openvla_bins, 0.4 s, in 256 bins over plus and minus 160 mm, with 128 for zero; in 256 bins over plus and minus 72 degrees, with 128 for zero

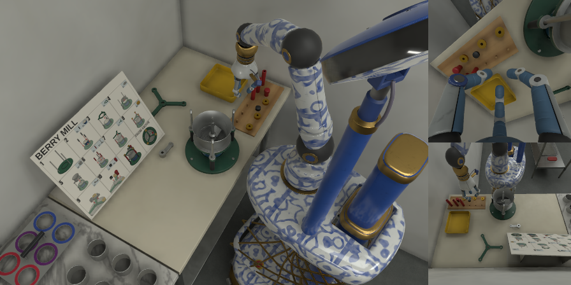R 104 -195 1446, -1 58 81, -100 -4 1, 31, tips 0 -24 147, 20 12 147, -20 12 147. Base. Camera 1222, 1 -58 -82

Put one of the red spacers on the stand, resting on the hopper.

161 99 176 128 142 146 55 128 128 128 128 128 128 128 128 128 128 128 128
